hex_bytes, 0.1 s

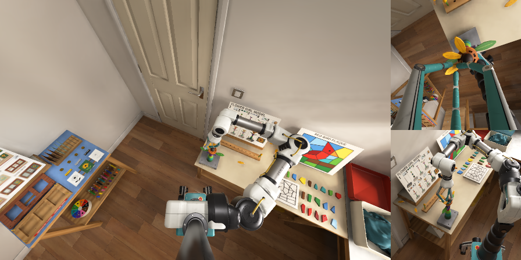R 89 855 352, -15 99 2, 21 5 -98, 15, tips 0 -16 199, 7 4 197, -16 9 199. Base. Camera 1156, 0 87 49, 100 0 0

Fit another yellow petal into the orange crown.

801800809800800800FFF800800800800800800800800800800800800
